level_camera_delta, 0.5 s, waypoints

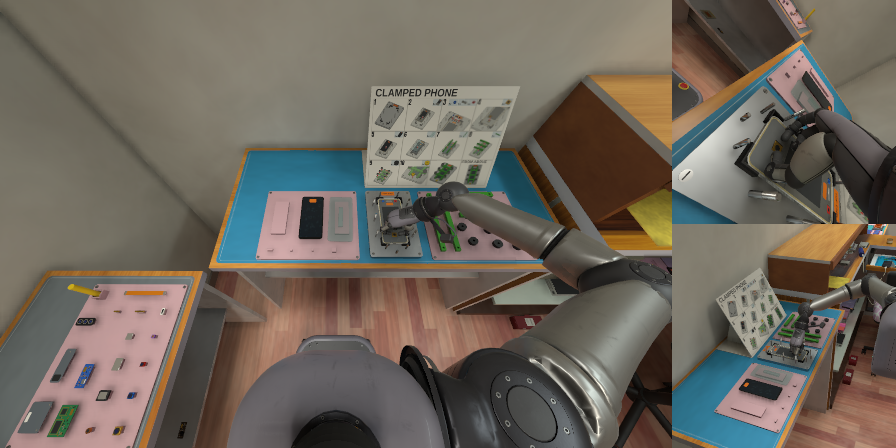R 171 589 319, 0 100 0, -100 0 9, 9, tips 15 23 90, 16 54 92, 5 36 60, -8 34 53. Base. Head 0 59. Camera 603, 0 86 52, 100 0 0

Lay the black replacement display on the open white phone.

R488434504500500500499t500500500i499501500m500500502r500500502 B500500500
